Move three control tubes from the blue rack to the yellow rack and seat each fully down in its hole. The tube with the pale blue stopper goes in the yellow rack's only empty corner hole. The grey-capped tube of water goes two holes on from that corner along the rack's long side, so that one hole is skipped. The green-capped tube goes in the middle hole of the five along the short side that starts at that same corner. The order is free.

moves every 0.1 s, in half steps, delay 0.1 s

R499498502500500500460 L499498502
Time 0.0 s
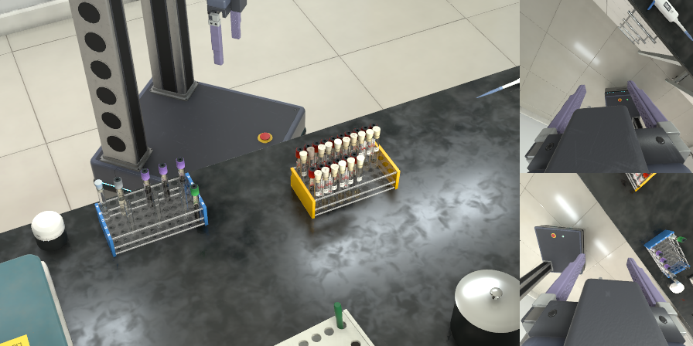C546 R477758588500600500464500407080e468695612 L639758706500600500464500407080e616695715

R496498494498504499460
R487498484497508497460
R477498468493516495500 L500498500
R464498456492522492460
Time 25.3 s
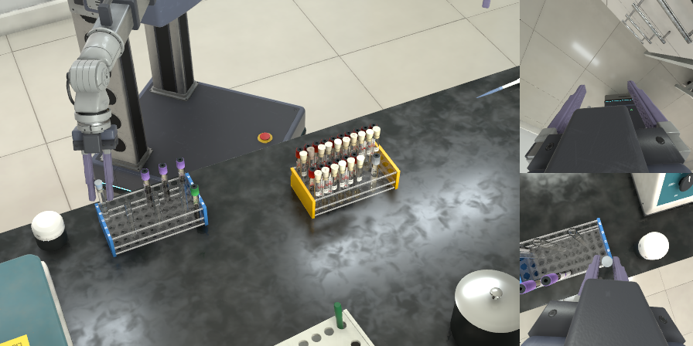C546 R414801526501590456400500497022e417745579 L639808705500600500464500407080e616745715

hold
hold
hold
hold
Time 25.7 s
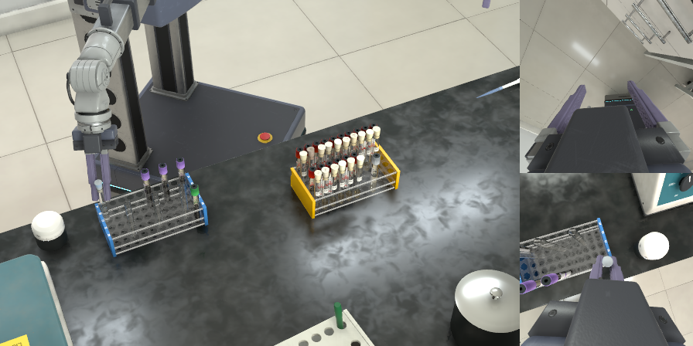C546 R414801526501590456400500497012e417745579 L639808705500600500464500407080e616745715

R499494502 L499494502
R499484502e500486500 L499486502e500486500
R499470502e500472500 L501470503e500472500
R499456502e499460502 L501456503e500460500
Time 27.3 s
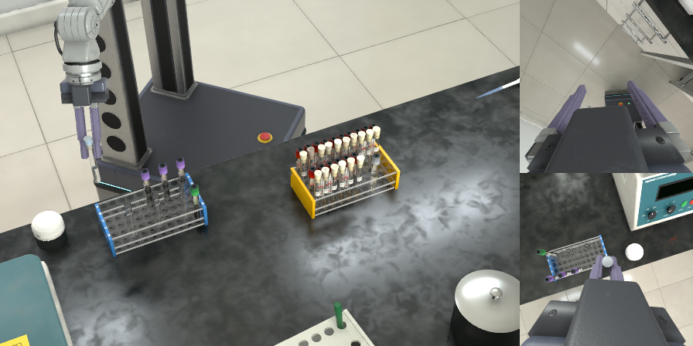C546 R414770526501589455400500497012e417713579 L639776706500600500464500407080e616713715

L500496500
hold
hold
hold
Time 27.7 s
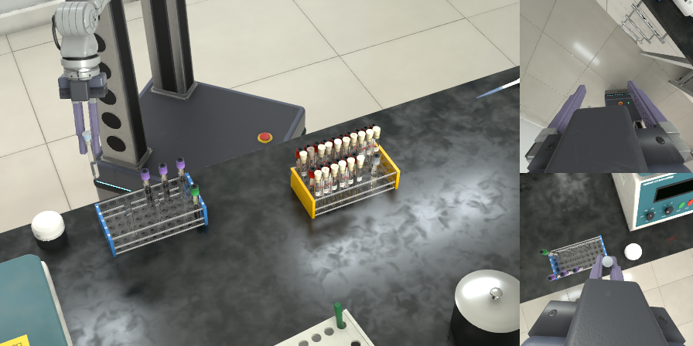C546 R414769526501590456400500497012e417713579 L639775705500600500464500407080e616713715

R518498503
R538498508500498500500
R562498514500496500500
R578496516500494500500
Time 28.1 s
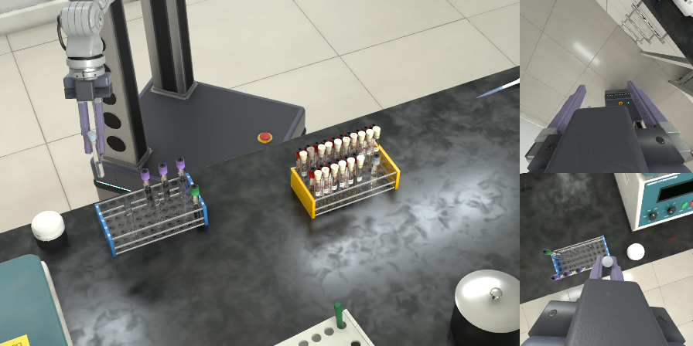C546 R419769527502590456400500496012e423713580 L639775705500600500464500407080e616713715

R593496516500494500500
R603498518501494498500
R609498519501492498500
R607496520500492500500
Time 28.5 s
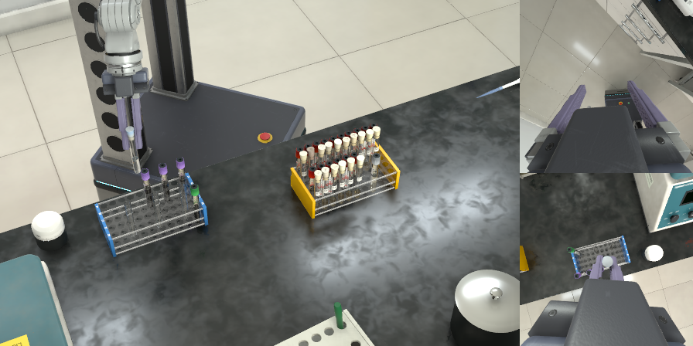C546 R439769530504590456400500492012e439713583 L639775705500600500464500407080e616713714

R607496520498492499500
R605496519501494498500
R607498520501492498500
R605498519500492500500
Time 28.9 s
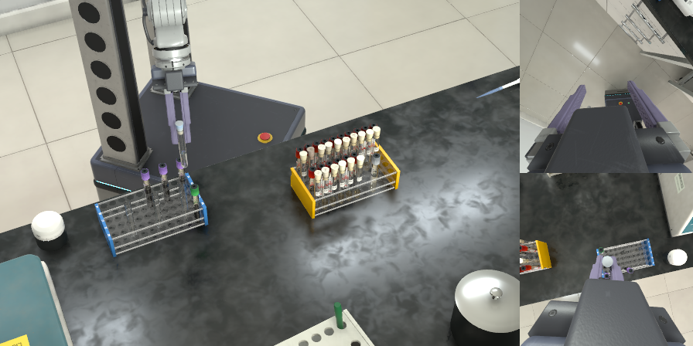C546 R462769533506590456401500487012e456713586 L639775705500600500464500407080e616713715

R607498520500492500500
R609498521501492498500
R607496520501492498500
R605496519498494499500
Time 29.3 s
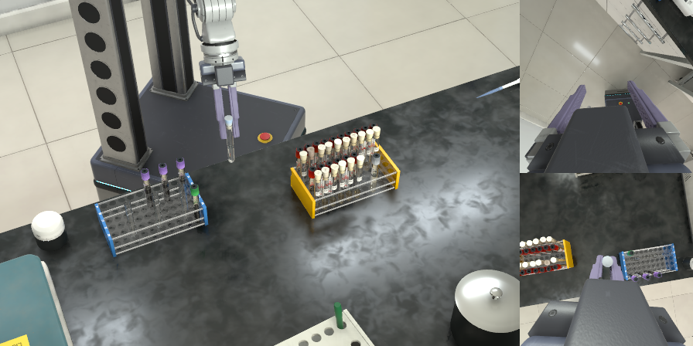C546 R485769537509590457402500481012e473713588 L639775705500600500464500407080e616713715

R607496520500494500500
R606498522500492500500
R606498522501492498500
R604498521501492498500 L499498502
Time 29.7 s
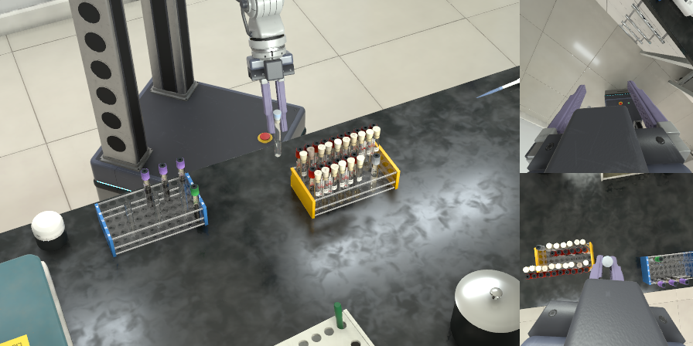C546 R507769540510590457403500476012e491713590 L639775705500600500464500407080e616713715

R607498520500492500500
R607496520500492500500
R607496520498492499500
R604496521501494498500
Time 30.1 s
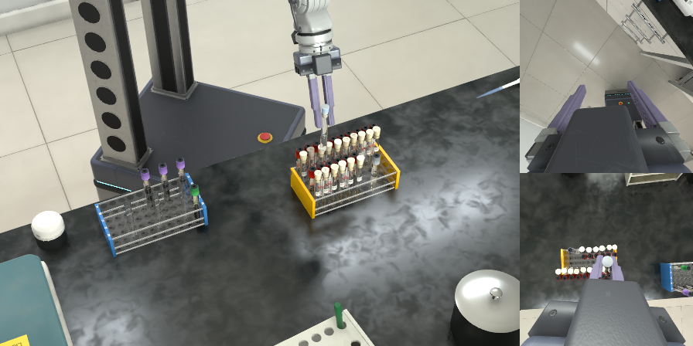C546 R530769544513590457404500471012e510713591 L639775706500600500464500407080e616713715

R604498521501494498500
R597498518500492500500
R582496516
R564496514501496498500
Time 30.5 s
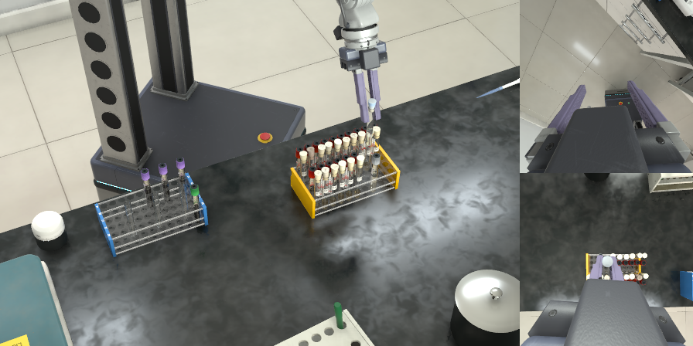C546 R552769547515590458406500466012e527713592 L640775706500600500464500407080e616713715

R541498511501496498500
R524498506
R509496504
hold
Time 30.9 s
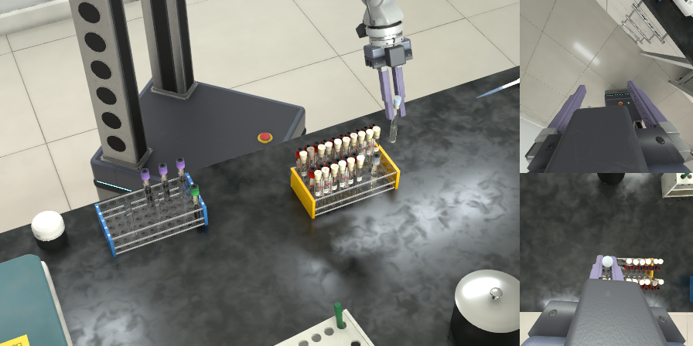C546 R560769549516590459407500464012e533713593 L640775706500600500464500407080e616713715

hold
hold
R498502499 L499502502
R500514500e503516499 L499514502e500516500
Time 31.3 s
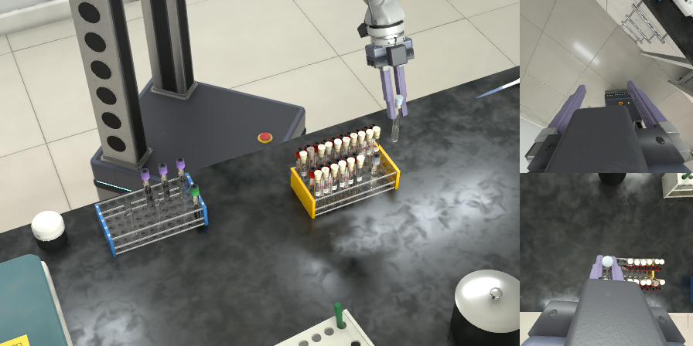C546 R560769549516590459407500464012e532713593 L640775706500600500464500407080e616713715

R499530502e502532501 L499530502e500532500
R499546502e503542499 L500546500e500542500
R499556502e503546493 L500556500e500546500
R499554502e503546493 L497556501e500546500
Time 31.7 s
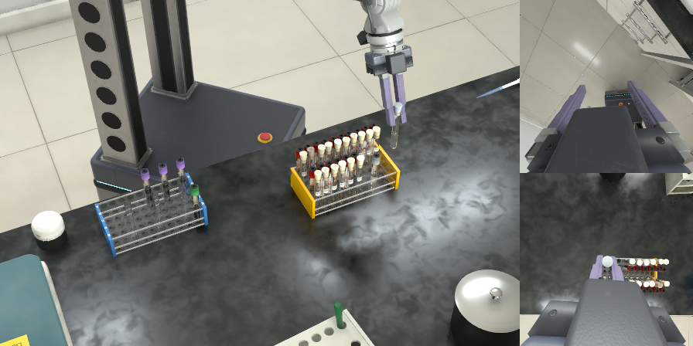C546 R560776549516590459407500464012e533721592 L640783706500600500464500407080e616721715

R497552501e501544498 L497554501e500544500
R497550501e501544498 L499554502e500544500
R500544500e501544503 L499550502e500544500
R500532500e499538506 L499536502e500538500
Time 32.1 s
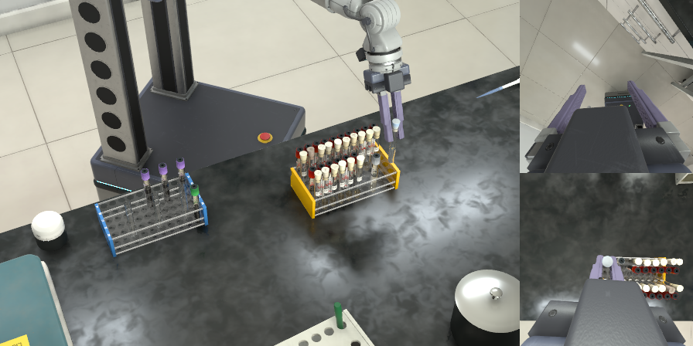C546 R560786549516590460407500464012e533731592 L640793706500600500464500407080e616731715

hold
hold
hold
hold
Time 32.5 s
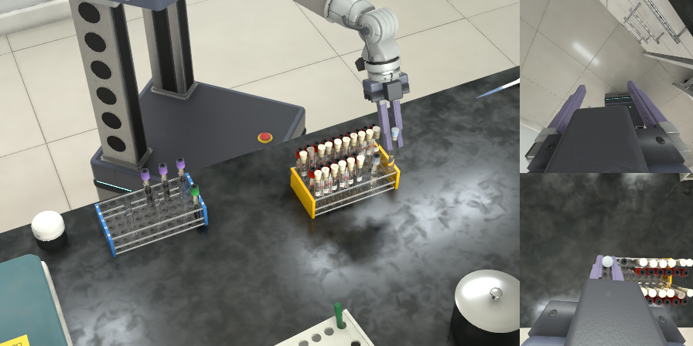C546 R560790549516590459407500464012e532733593 L639796706500600500464500407080e616733715

R499498502
hold
R497498501
hold
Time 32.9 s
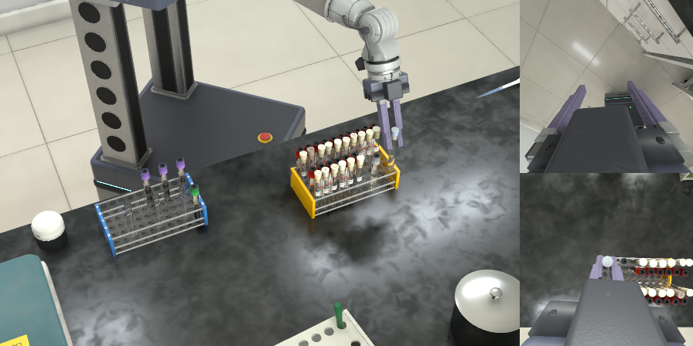C546 R560790549516590459407500464012e532733593 L640796706500600500464500407080e616733715

hold
hold
hold
hold
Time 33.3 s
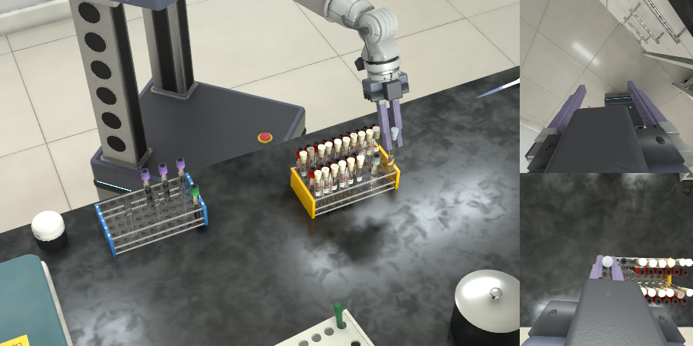C546 R560790549516590459407500464012e532733593 L640796706500600500464500407080e616733715

L500500500
R500500500
R500502500 L497502501
R499502502 L497504501
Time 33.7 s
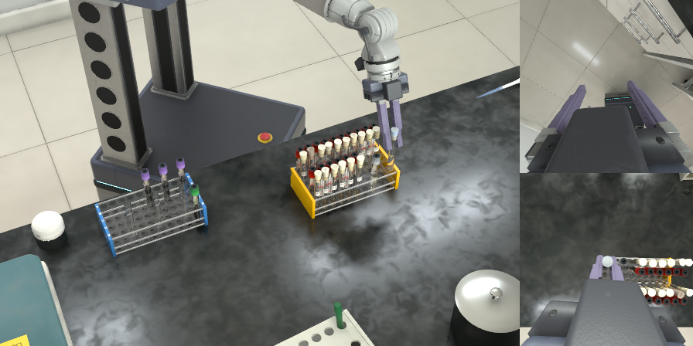C546 R560790549516590459407500464012e532734593 L640796706500600500464500407080e616734715

R497502501 L499504502
R497502501 L499504502
R499504502 L499504502
R499504502 L500504500
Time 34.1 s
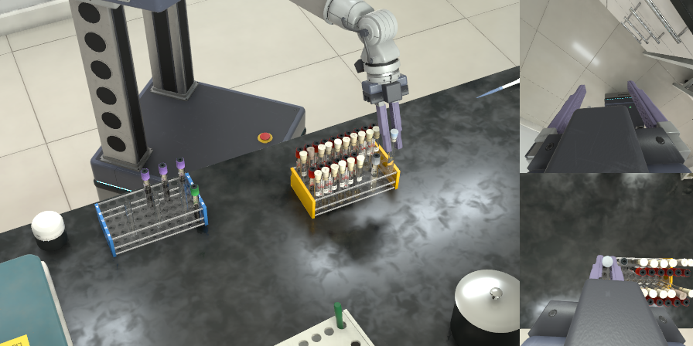C546 R560791549516590459407500464012e532735593 L639798706500600500464500407080e616735715

R500506500 L500506500
R500506500 L499506502
R499506502 L499506502
R499506502 L499508502
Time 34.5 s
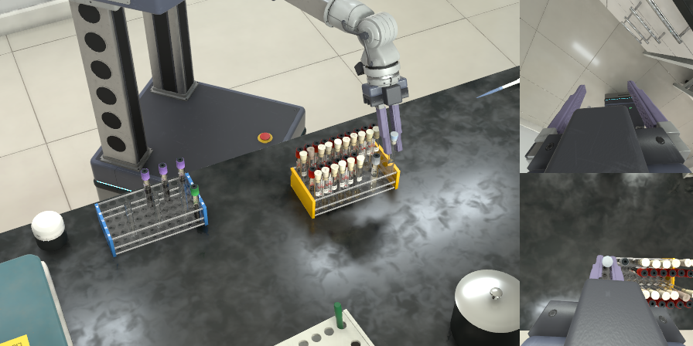C546 R560793548516590459407500464012e532737593 L640799706500600500464500407080e616737715

R499508502 L497508501
R499508502 L497508501
R497508501 L500508500
R497508501 L500508500
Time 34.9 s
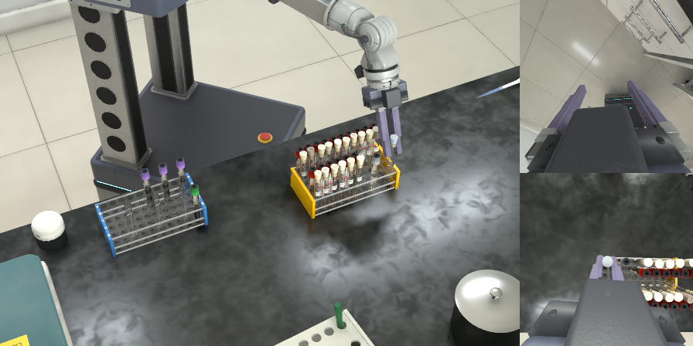C546 R560795549516590459407500464012e532739593 L639802706500600500464500407080e616739715

R500508500 L499508502
R500508500 L499508502
R499508502 L499508502
R499508502 L499508502
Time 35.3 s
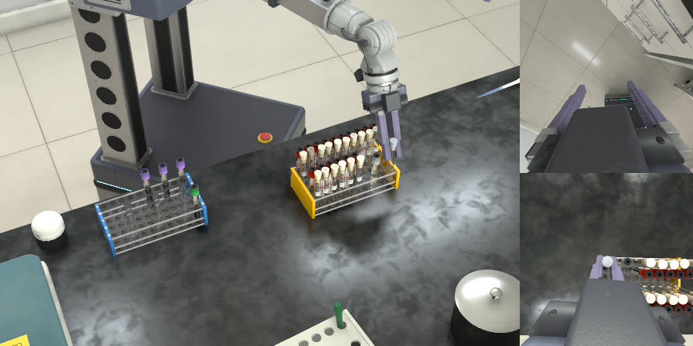C546 R560797549516590459407500464012e532741593 L640804706500600500464500407080e616741715

R499508502 L497508501
R499506502 L500508500
R497506501 L500508500
R497506501 L499506502
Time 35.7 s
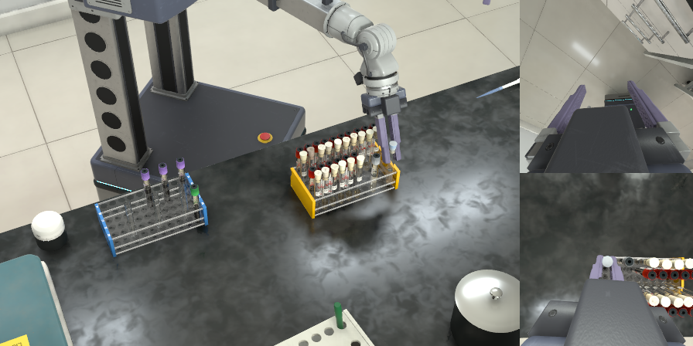C546 R560799549516590459407500464012e532743593 L640806706500600500464500407080e616743715

R500506500 L497506501
R500506500 L499506502
R499504502 L500506500
R499504502 L499504502
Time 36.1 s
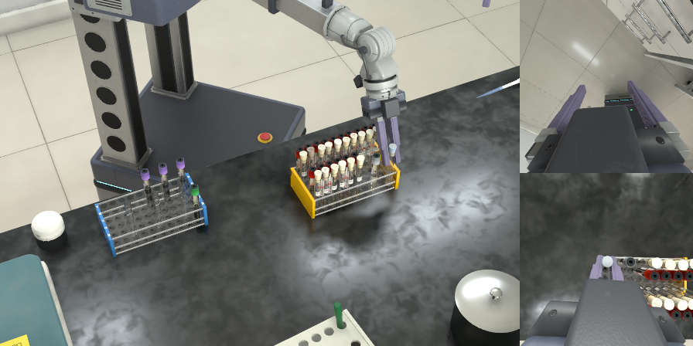C546 R560801549516590459407500464012e532745593 L640808706500600500464500407080e616745715

R499504502 L497504501
R500498500e501498498 L500496500e500498500
hold
hold
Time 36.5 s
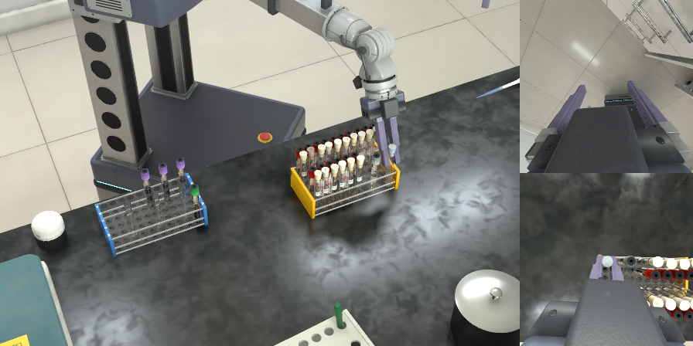C546 R560801549516589458407500464012e532745593 L640808706500600500464500407080e616745715

hold
hold
R499498502500500500511
hold
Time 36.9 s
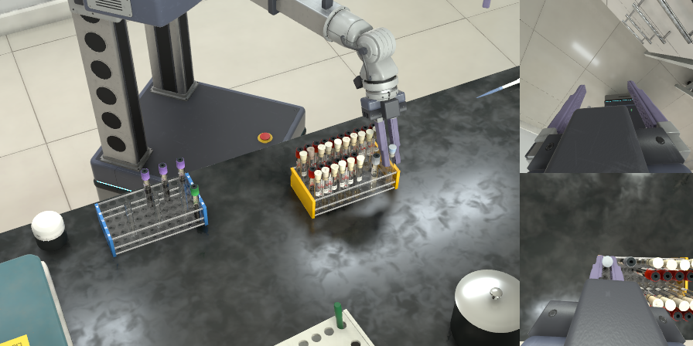C546 R560801549516590459407500464012e532745593 L640808706500600500464500407080e616745715

hold
hold
hold
hold
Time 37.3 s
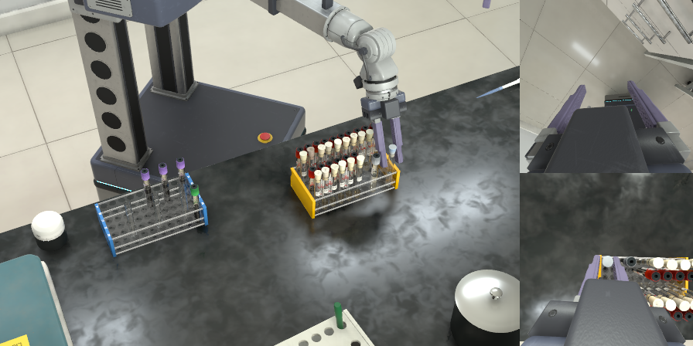C546 R560802549516590459407500464023e532745593 L640808706500600500464500407080e616745715

hold
hold
R498492499 L499494502
R498480499e498484499 L499482502e500484500
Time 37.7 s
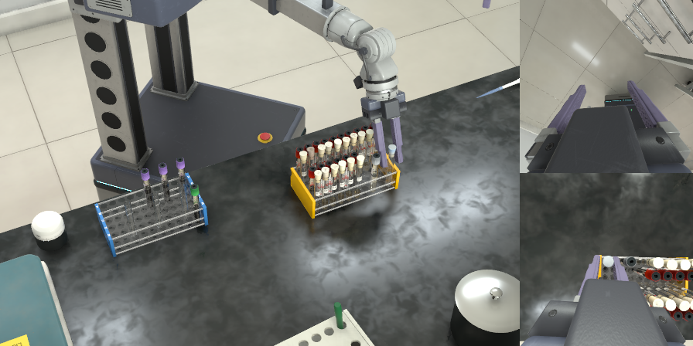C546 R560802549516590459407500464023e532745593 L640808706500600500464500407080e616745715

R499464502e500468500 L499466502e500468500
R499450502e498458504 L499450502e500458500
R499440502e497454507 L499440502e500454500
R499436502e496454509 L498438499e500454500
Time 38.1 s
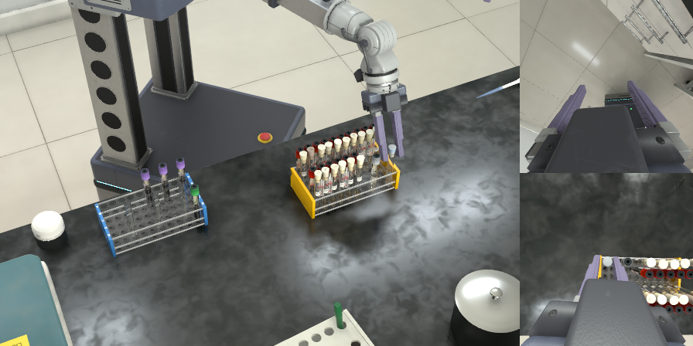C546 R560794549516589458407500464023e532737593 L640801706500600500464500407080e616737715

R499442502e498456506 L498440499e500456500
R498444499e500454500 L499440502e500454500
R498448499e499456497 L499444502e500456500
R499456502e502456494 L499454502e500456500
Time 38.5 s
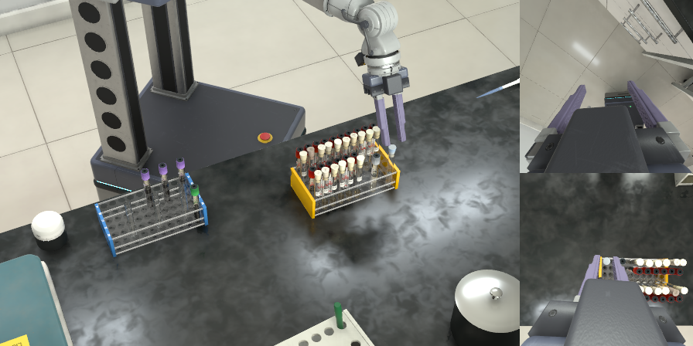C546 R560784548517589457407500464023e532727593 L640791706500600500464500407080e616727715

R499472502e502472496 L498470499e500472500
hold
hold
L499500502
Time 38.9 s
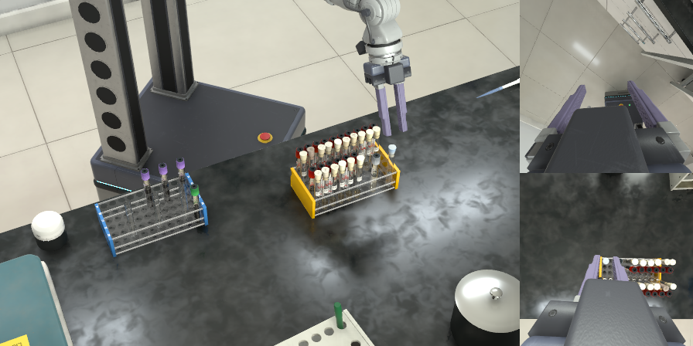C546 R560780549516590459407500464023e532723593 L640786705500600500464500407080e616723715

hold
hold
R488498497
R470500494502500501500
R446502488506500502500
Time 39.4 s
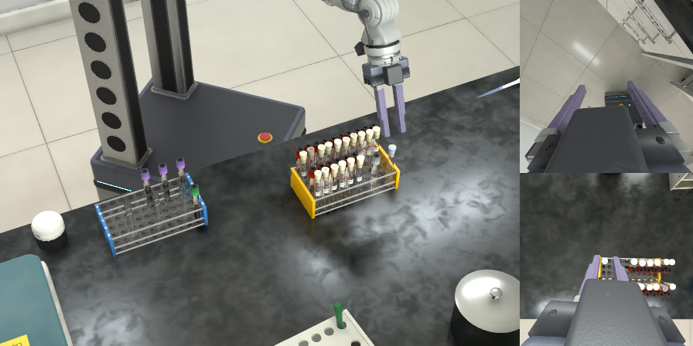C546 R557780548516590459407500464023e530723592 L640786706500600500464500407080e616723715

R427504482507498503500
R410506476507498503500
R400506474509498504500
R396506475509498504500
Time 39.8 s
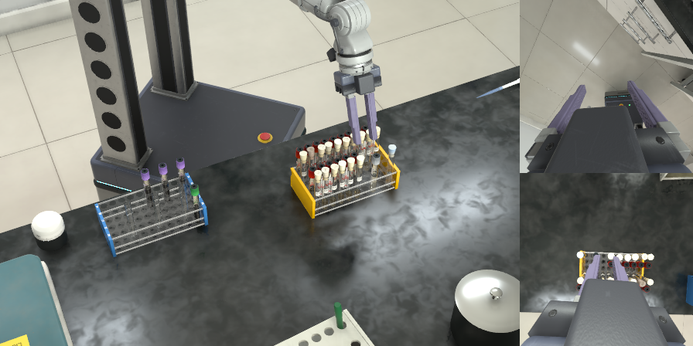C546 R539782544514592465407500463023e515724586 L640786706500600500464500407080e616724715

R396506473509498504500
R394506474511500505500
R396504475510500507500
R394504474510498507500
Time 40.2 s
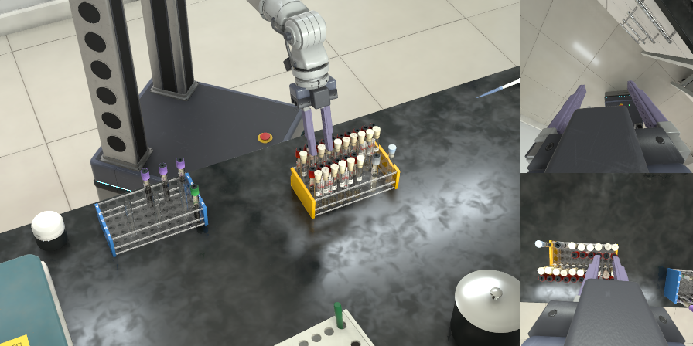C546 R517783538512595472407500462023e498724578 L640786706500600500464500407080e616724715

R396504473509498504500
R396502475509498504500
R394502474510498507500
R394502474510500507500
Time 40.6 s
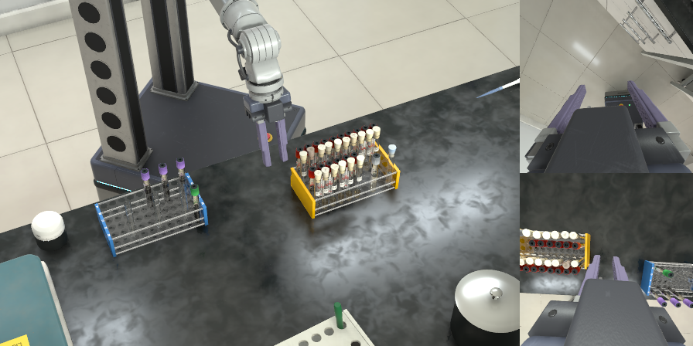C546 R495785533509597479408500461023e480724570 L639786706500600500464500407080e616724715

R396502475510500507500
R397500475509498504500
R397500475509498504500
R411500479508498506500
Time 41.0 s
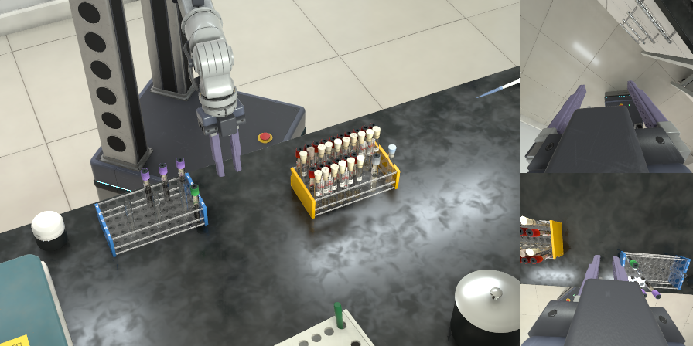C546 R473786528507599486408501460023e463724561 L639786706500600500464500407080e616724715

R429498483507500505500
R452498490
R472498494502500501500
R486496498
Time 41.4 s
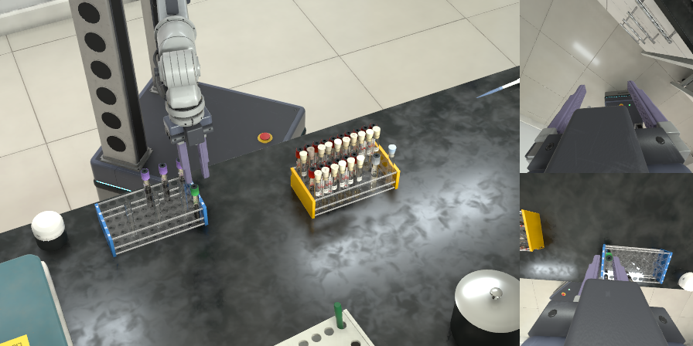C546 R461786525505599490409500460023e455724556 L639786706500600500464500407080e616724715

hold
hold
hold
R501504503e503506499 L501504503e500506500
R501518503e503522499 L501520503e500522500
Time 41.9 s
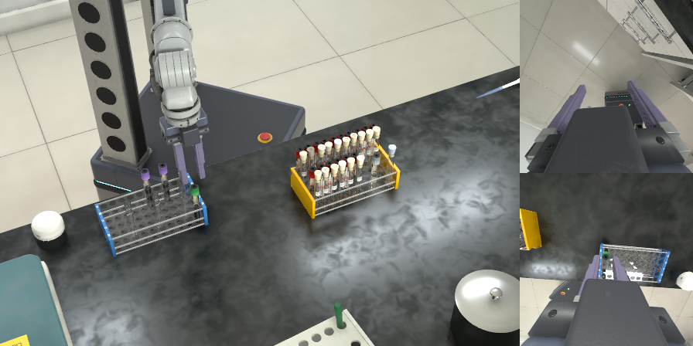C546 R461786525505599490409500460023e454724556 L639787706500600500464500407080e616724715

R499536502e501536498 L499536502e500536500
R500544500e502544496 L500546500e500544500
R500544500e501546498 L500544500e500546500
R499532502e501534498 L499532502e500534500
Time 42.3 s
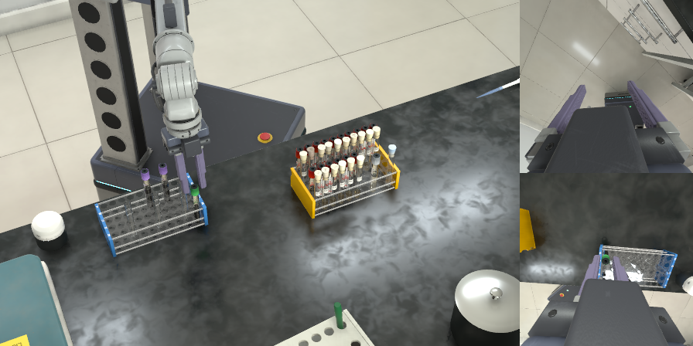C546 R461795525505599490409500460023e454733556 L640795705500600500464500407080e616733715

L499514502
hold
hold
R502498501500500500477
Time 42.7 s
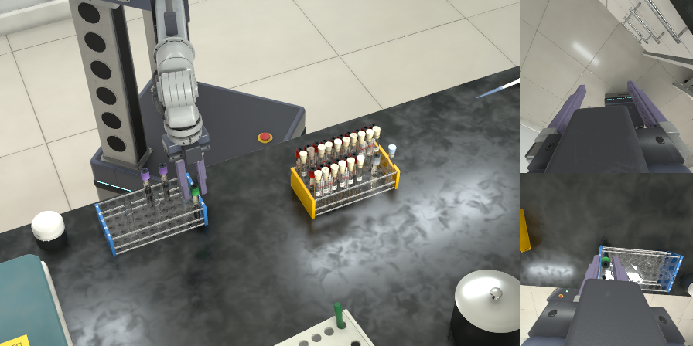C546 R461797525505599490409500460023e454735556 L639797706500600500464500407080e616735715

hold
hold
hold
hold
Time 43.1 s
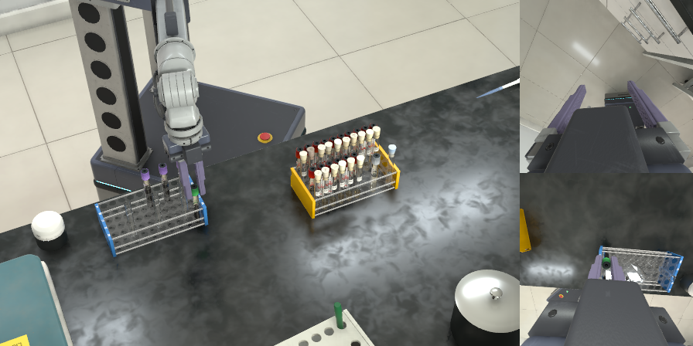C546 R461797525505599490409500460015e455735556 L639797705500600500464500407080e616735715

hold
hold
hold
R499494502 L499494502
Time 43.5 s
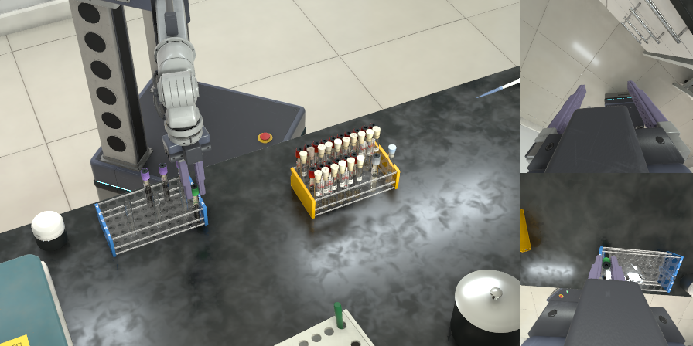C546 R461797525505599490409500460015e455735556 L639797705500600500464500407080e616735715

R499484502e500486500 L499484502e500486500
R499470502e500472500 L501470503e500472500
R499454502e500462500 L501456503e500462500
R499444502e499456502 L499444502e500456500
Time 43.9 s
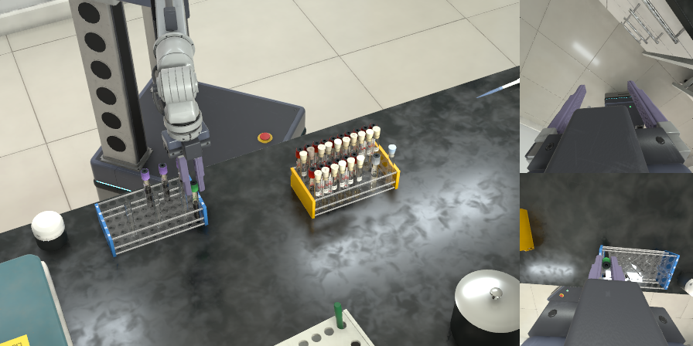C546 R461792525505599490409500460015e455730556 L640792706500600500464500407080e616730715

R499436502e499454502 L499438502e500454500
R499438502e499454502 L499438502e500454500
R499440502e502456501 L499442502e500456500
R501440503e503456499 L500442500e500456500
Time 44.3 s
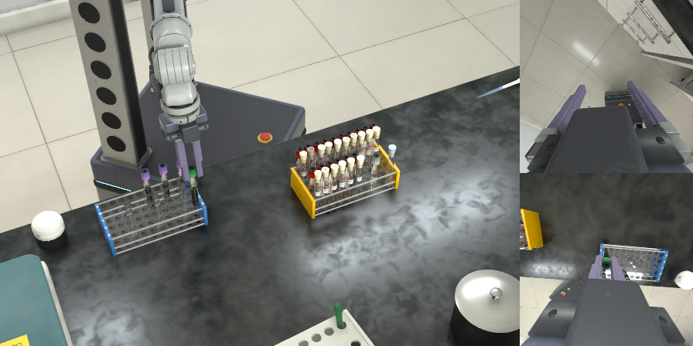C546 R461782525505599489409500460015e454719557 L639782706500600500464500407080e616719715

R501440503e503456499 L500440500e500456500
R500440500e501456498 L499440502e500456500
R500440500e501456498 L501442503e500456500
R499442502e501454498 L501442503e500454500
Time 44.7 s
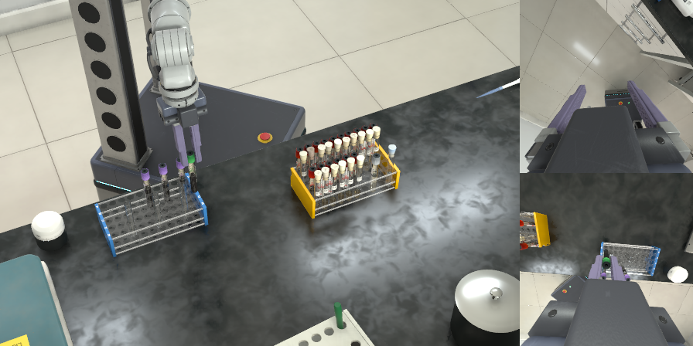C546 R461772525505599490409500460015e454709556 L639772706500600500464500407080e616709715

R499448502e503454499 L499448502e500454500
R499460502e502464496 L499462502e500464500
L499480502
hold
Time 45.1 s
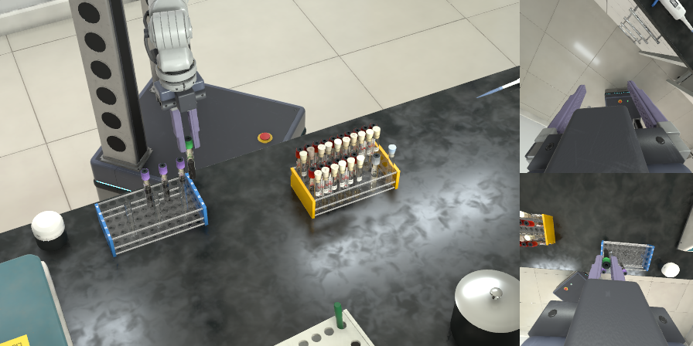C546 R461764525505599490409500460015e454702556 L639765706500600500464500407080e616702715

hold
hold
hold
R516496509500498500500
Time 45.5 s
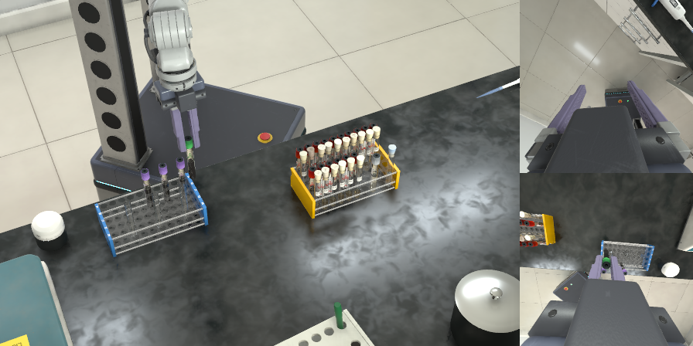C546 R461765525505599490409500460015e454702556 L639765706500600500464500407080e616702715

R537496516
R558496523500496500500
R572496529500494500500
R587496535500494500500
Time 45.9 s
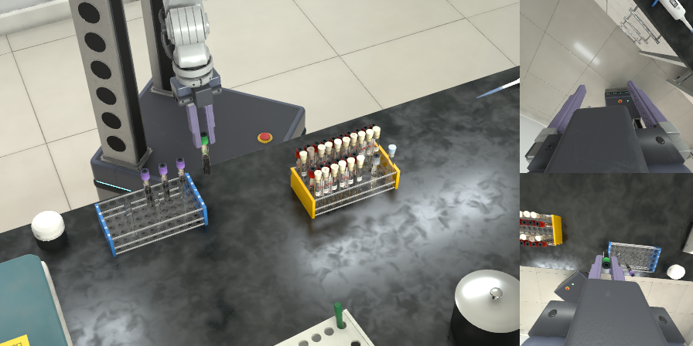C546 R472765529505599490410500457015e464702560 L639765706500600500464500407080e616702715

R595496537500494500500
R601496539500494500500
R601496539500494500500
R601496539500492500500
